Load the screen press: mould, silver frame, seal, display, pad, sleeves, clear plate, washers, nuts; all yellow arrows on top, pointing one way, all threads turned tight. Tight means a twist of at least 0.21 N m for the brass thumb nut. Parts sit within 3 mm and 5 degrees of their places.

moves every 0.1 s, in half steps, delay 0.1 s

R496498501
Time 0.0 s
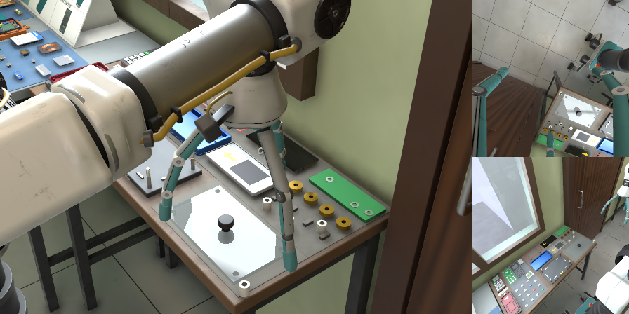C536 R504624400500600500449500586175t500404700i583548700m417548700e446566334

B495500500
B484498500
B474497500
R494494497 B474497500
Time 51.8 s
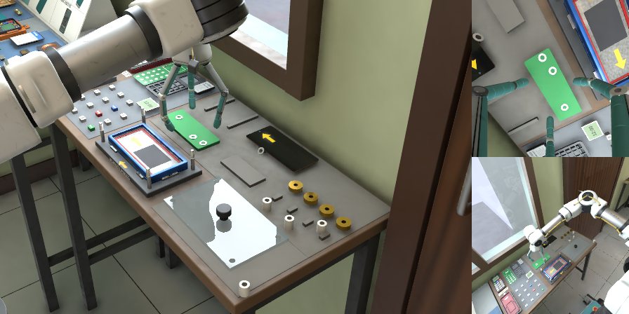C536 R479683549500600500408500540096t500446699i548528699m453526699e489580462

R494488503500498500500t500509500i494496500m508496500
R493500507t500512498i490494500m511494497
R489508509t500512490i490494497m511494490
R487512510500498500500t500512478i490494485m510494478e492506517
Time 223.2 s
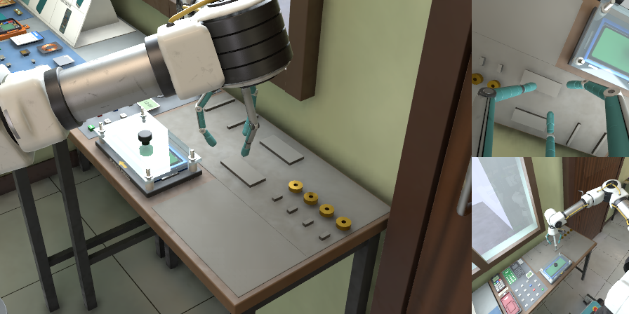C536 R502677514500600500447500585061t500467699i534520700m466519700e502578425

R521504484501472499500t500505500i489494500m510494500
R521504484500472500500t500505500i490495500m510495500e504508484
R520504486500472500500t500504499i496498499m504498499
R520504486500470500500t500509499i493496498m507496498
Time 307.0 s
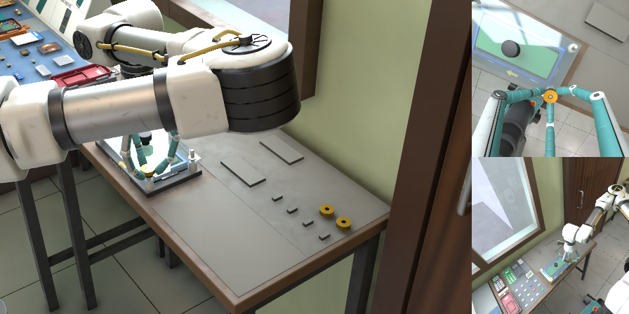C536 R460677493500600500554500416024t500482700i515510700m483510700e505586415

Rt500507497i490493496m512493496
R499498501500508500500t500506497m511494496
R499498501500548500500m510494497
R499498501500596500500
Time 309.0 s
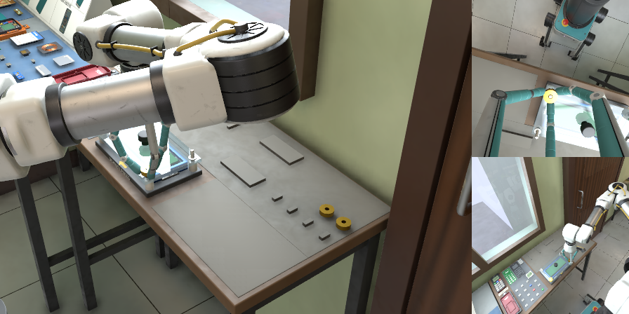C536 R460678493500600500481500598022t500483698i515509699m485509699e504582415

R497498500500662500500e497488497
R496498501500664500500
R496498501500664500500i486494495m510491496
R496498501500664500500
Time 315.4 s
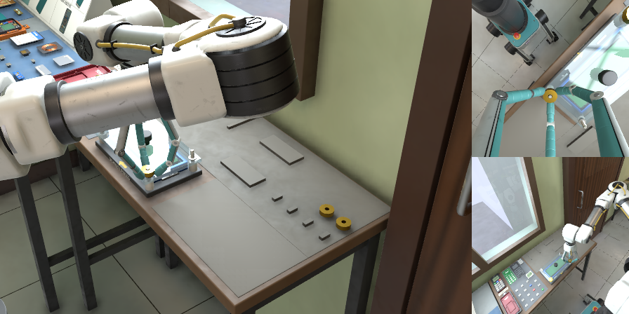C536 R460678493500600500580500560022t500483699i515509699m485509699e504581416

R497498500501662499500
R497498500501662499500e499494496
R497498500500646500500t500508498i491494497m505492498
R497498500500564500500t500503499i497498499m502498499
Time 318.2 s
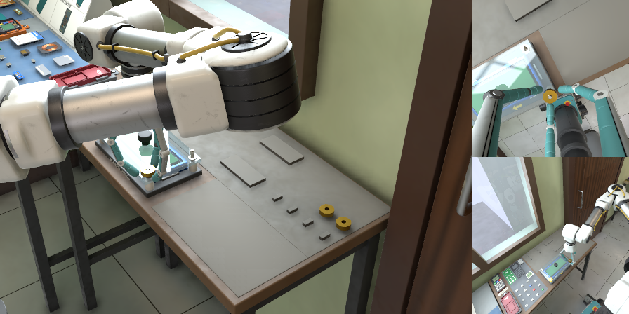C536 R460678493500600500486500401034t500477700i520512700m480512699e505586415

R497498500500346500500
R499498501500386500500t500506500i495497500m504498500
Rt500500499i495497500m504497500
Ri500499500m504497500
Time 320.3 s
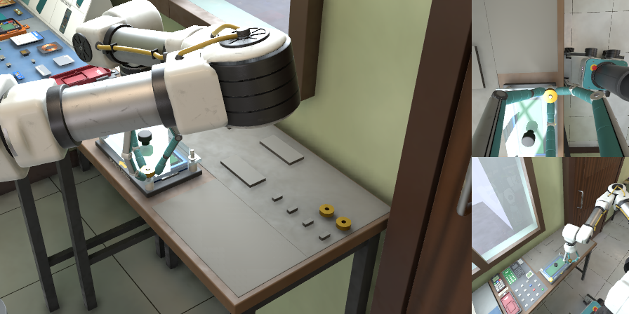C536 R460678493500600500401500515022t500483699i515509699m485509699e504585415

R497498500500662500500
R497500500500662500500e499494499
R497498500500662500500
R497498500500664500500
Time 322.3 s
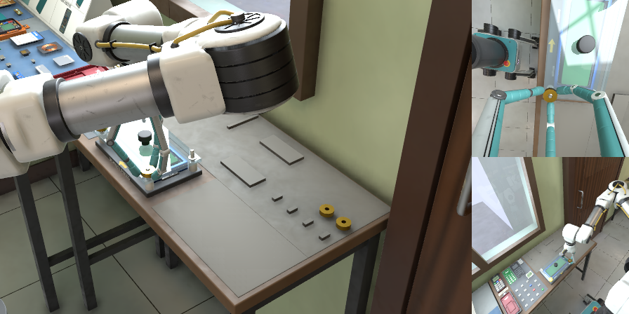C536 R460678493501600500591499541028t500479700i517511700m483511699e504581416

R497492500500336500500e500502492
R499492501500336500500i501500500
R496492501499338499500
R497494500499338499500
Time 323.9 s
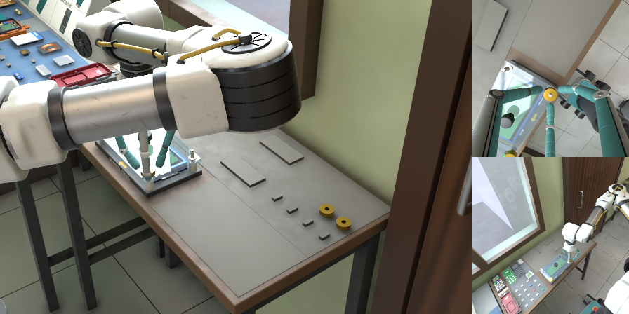C536 R460676493500600500435500424035t500476700i521512700m480512699e505586415

R497498500500338500500t500504500i497498500m502499500
R497498500500338500500t500509500i492496500m507496500
R497498500500346500500t500502499i498499499m502499499
R499498501500386500500t500506498i492496498m507495498e501506493
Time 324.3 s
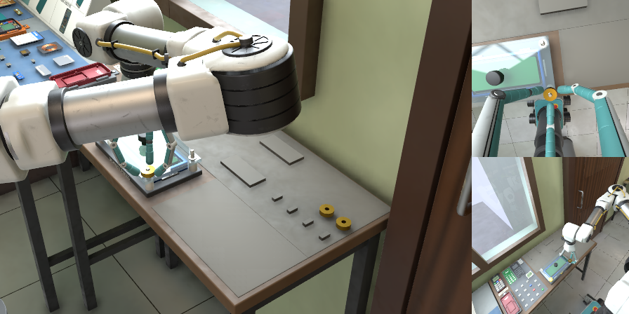C536 R460676493500600500519500402024t500482700i516509700m484510699e505588415

Rt500506497i493496497m507496497
Rt500508498i492495497m508495498
Ri494496498
R496500501i494496498m507496498
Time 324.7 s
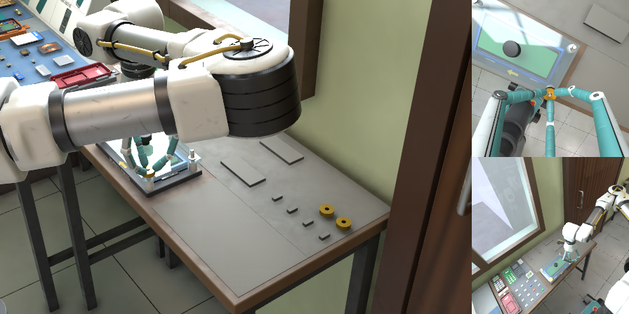C536 R461676493500600500554500416015t500487697i512508698m487507698e505587414

Rt500505499i493495498m508496498
Rt500506499i491494497m510495497
Rt500507498i490493496m511494496
Rt500508497i488492495m512493495
R497506500t500509497i487491495m514492495
R497510500499506499500t500510496i486491494m515491494
R497516500500538500500t500511496i484490493m516491493
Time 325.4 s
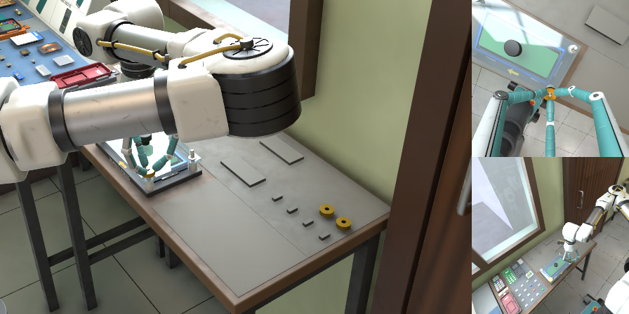C536 R461676493500600500555500416015t500487698i511508698m487507698e505587415

R496520501500574500500t500512496i483489493m518490493
R497520500500604500500t500513496i481489493m519489493
R499520501500620500500t500514495i480488492m520488492e503510497
R499520501499626501500e501506499
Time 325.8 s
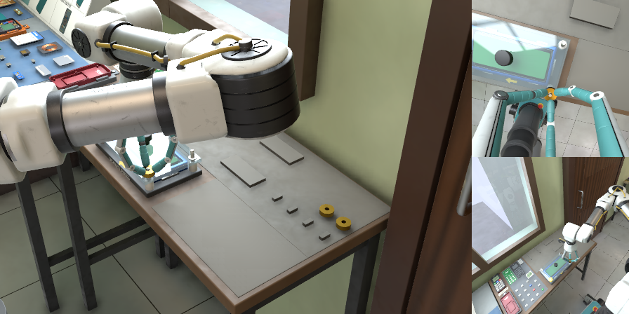C536 R460676493501600501519501402015t500488697i512508697m488508697e505588415

R499520501499628501500e501506499
R499520501499628501500e501506499
R499520501500626500500
R499520501500616500500
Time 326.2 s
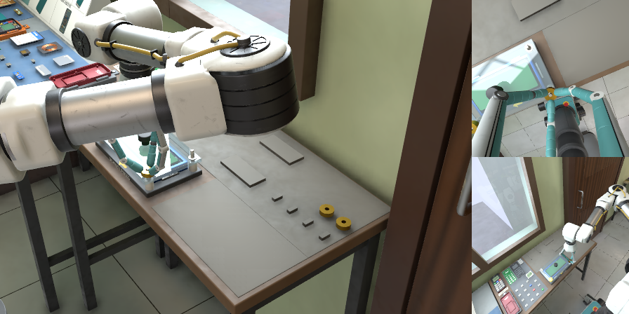C536 R460676493500600500453500412015t500488697i513508697m488509697e505587415

R499520499500606500500
R500520500500598500500
R500520500500596500500e503510494
R500520500500594500500e503510494
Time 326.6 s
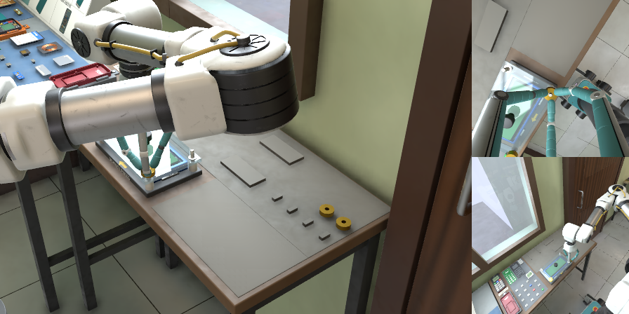C536 R460676493501600500412501452015t500488697i513507697m489509697e505587415

R499520499500594500500e501506496
R499520499500592500500
R499520499500592500500
R499520499500592500500
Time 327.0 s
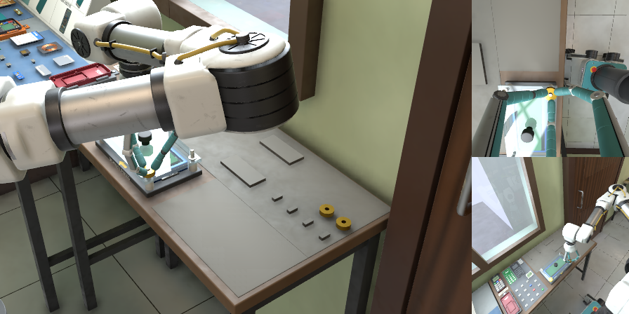C536 R460676493501600500400501500015t500488697i513507697m489509697e505586415

R499520499499594501500
R499520499500594503500e501508493
R499520499500588500500e503510494
R499520499500566500500e501508496
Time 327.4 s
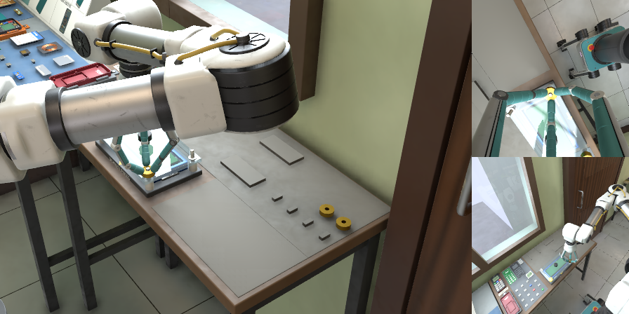C536 R460676493500600500412500548015t500488697i513507697m489509697e505586415

hold
hold
hold
hold
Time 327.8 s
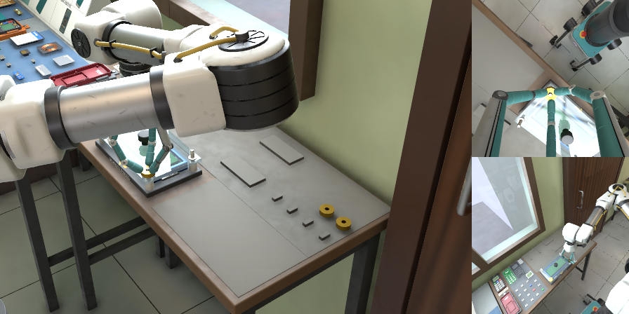C536 R460676493501600500425500566015t500488697i513507697m489509697e505585415

hold
R499520499499458501500
R499520499499414501500
R499520499499378499500
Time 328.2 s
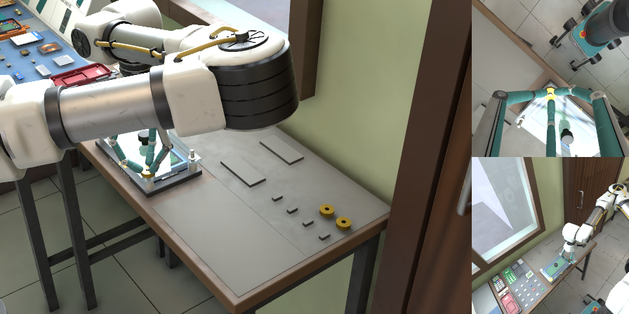C536 R460676493500600500418500558015t500487697i513507697m489508697e505586415

R499520499499362499500e503514497
R499520499499356499500e501510499
R500520500497356500500
R500520500497356500500
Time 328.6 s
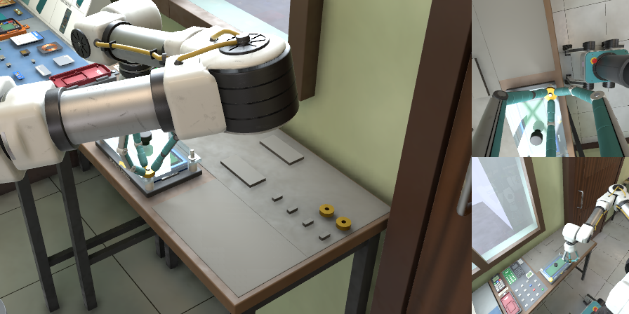C536 R460676493501600501401501487015t500488697i513507697m489508697e505586415

R500520500497354500500
R500520500499354499500e503518497
R499520501500362500500e503514494
R499520501500400500500
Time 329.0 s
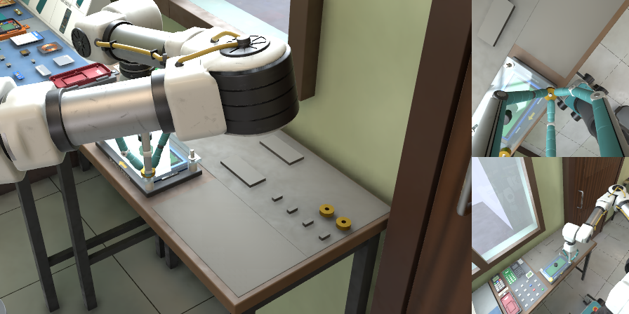C536 R460676493501600500440501420015t500488697i512508697m488508697e505587415

R499520501500442500500
hold
hold
hold
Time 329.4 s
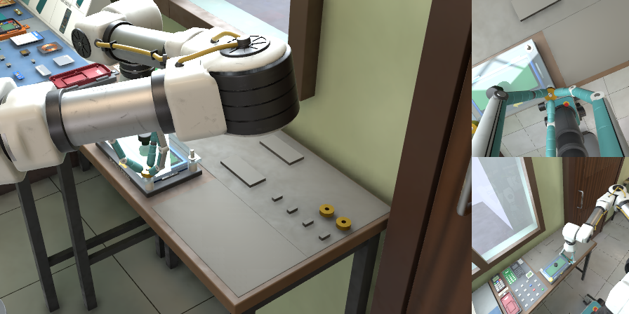C536 R460676493501600501470501405015t500488697i512508697m488509697e505587415

hold
R497520500499528501500
R497520500499556501500
R499520501500578500500
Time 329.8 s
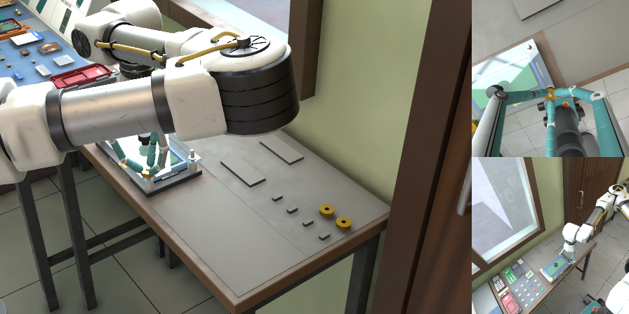C536 R460676493500600501465501406015t500488697i513508697m489509697e505587415

R499520501500588500500
R499520501500592500500e503510494
R500520500499592501500e501508496
R500520500499592501500e501508496
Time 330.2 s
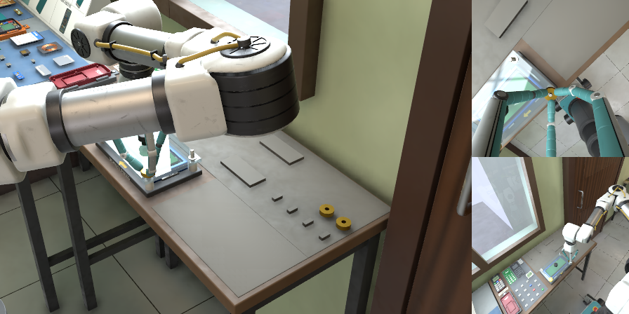C536 R460676493501600500427501432015t500488697i513507697m489509697e505587415

R500520500500592500500e501508496
R499520499500594500500
R499520499500594500500
R499520499500594500500
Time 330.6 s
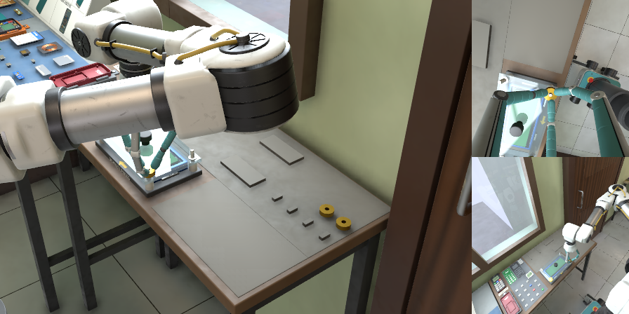C536 R460676493501600500403501475015t500488697i513507697m489509697e505586415

R499520499500592500500
R499520499500592500500
R499520499500592500500e503510494
R499520499500594500500e503508494
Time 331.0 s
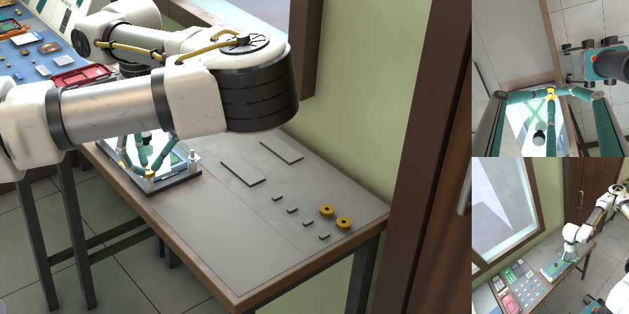C536 R460676493501600500403501525015t500488697i513507697m489509697e505586415

R499520499499588501500e503508494
R499520499499566501500e503508494
hold
R499520499500518500500
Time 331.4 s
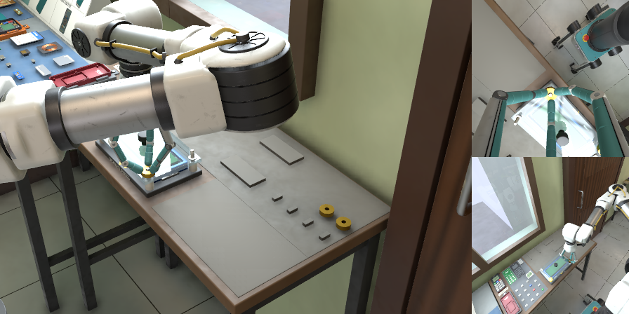C536 R460676493500600500422500563015t500488697i513507697m489509697e505586415

hold
hold
hold
R499520499499546501500
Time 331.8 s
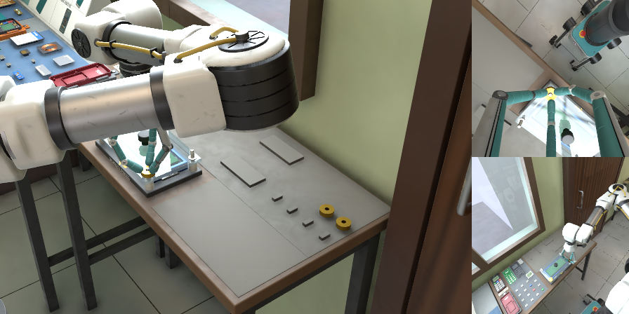C536 R460676493501600501425500566015t500488697i513507697m489509697e505586415

R499520499499588501500
R499520499500624500500
R499520499500638500500e500506500
R499520499500642500500
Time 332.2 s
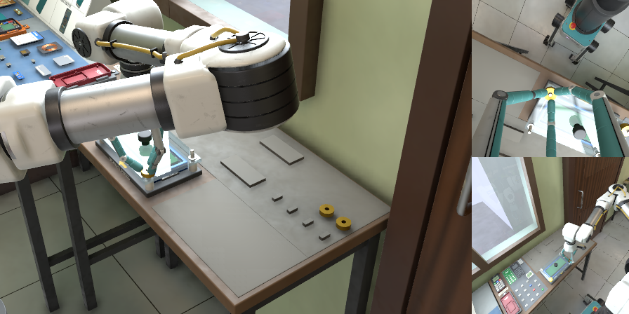C536 R460676493501600500461500592015t500487697i513507697m489508697e505586415

R499520499500644500500
R497520500500644500500
R497520500500646500500e504512496
R497520500501646501500e501506496
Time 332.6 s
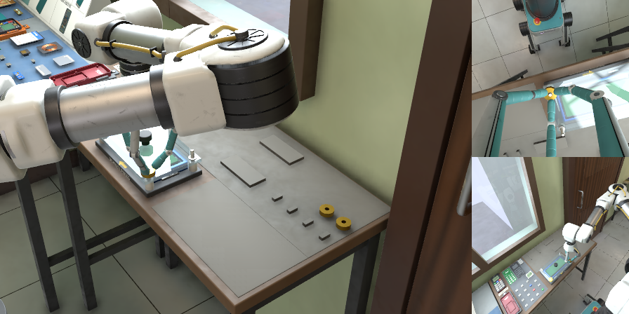C536 R461676493501600500536499593015t500487697i514506697m489508697e505585415

R496520499501646501500
R494520500501646501500
R496520501499638501500
R494520503499602501500
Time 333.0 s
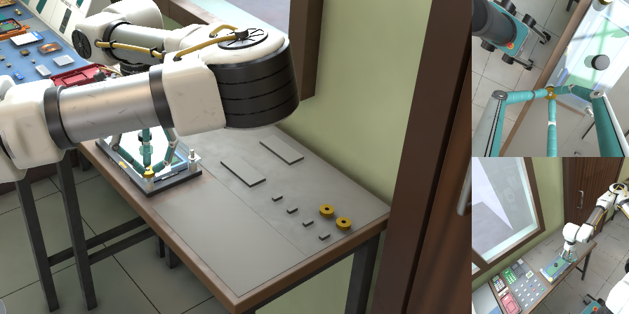C536 R461676492501600501592499540016t500487697i516504697m492511697e504585415

hold
R496520507500528500500
hold
hold
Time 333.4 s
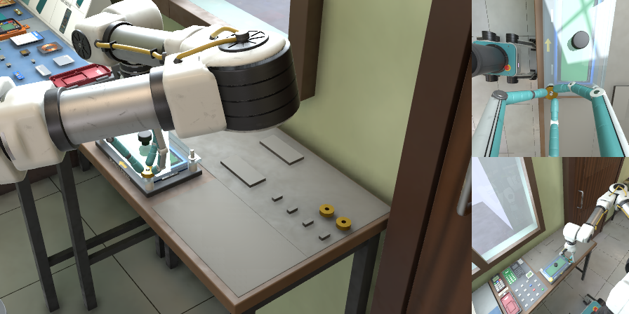C536 R460676492500600501600500509017t500487697i518502697m495513696e505585415

hold
R497512508
R497504508e500498497
R497496508e499492496
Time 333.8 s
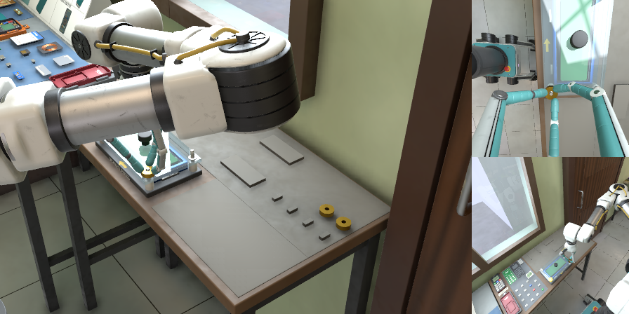C536 R460676492500600501600500508017t500487697i518502697m495513697e504585415

R496490507i475492492m514486493
R496484507t500509497i482496495m508490496
R496480507t500498500i495503499m495497500
R499472504t500490502i505509502m488501502
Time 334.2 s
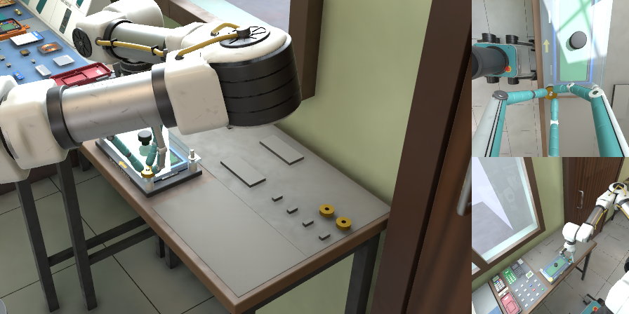C536 R460675493500600500600500507002t500492695i507500695m498507695e504583415

R506472497499496499500t500483504i514512504m481505504
R530476490500482500500t500491502
R558484484500462500500m495500501
R592498473500440500500
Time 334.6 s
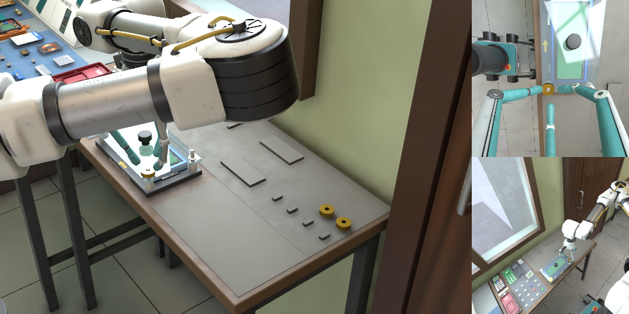C536 R464671492500600500599500515035t500476699i521512699m479512699e504582411

R619510466499422499500
R637518461499412499500e497532415
R644520460499406499500
R647522460499402499500
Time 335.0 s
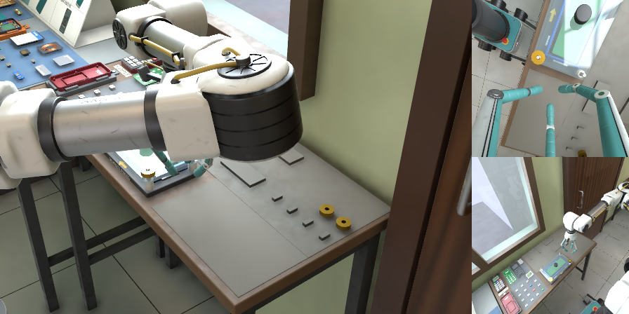C536 R485673486500600500583500556036t500476699i521512699m479512700e504586398

R647524460499400499500
R647524460499400499500
R648522459500400497500e494526460
R647522457500400497500e496520473
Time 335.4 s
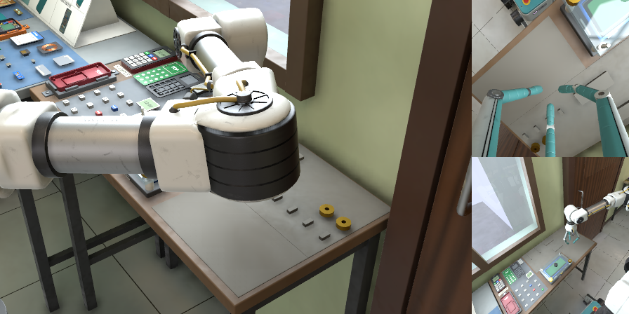C536 R509677480499600500541500591036t500476699i521512699m479512700e503592389

R648520459500400497500
R648522459500400497500
R644522460500402497500
R634520461499408499500
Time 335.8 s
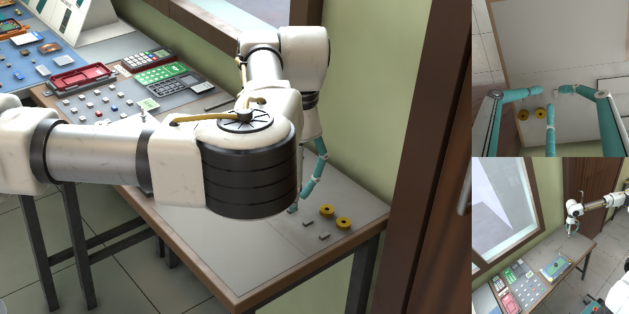C536 R533681473500600500488499599036t500476699i521512699m479512700e503595387

R616516466499420499500
R585512474500440497500e506510517
R552506484500462497500
R525502491500480497500
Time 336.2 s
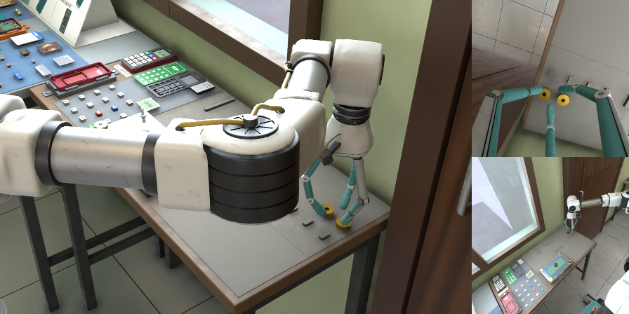C536 R549684469499600500453500588036t500476699i521512699m479512700e503597389

hold
hold
hold
hold
hold
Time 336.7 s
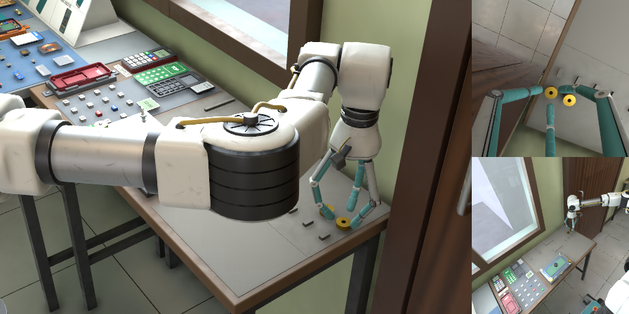C536 R551684468500600500449500586036t500476699i521512699m479512700e503597390

hold
R497504503
R497512503
R497518503
R496520501
R496518501
